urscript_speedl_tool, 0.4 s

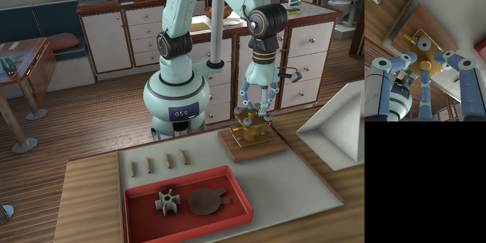R 198 436 684, 1 100 0, -89 1 -45, 35, tips 0 -25 147, 22 13 146, -22 13 147. Base. Camera 593, -5 56 82, 100 8 0

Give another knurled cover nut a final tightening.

speedl(in_tool([-0.024, 0.011, 0.000, 0.00, 0.00, -1.97]), a=5)
rq_move(191)
set_thumb([0.000, 0.000, 0.000])
set_index([0.000, 0.000, 0.000])
set_middle([0.000, 0.000, 0.000])
set_base([0.000, 0.000, 0.000])
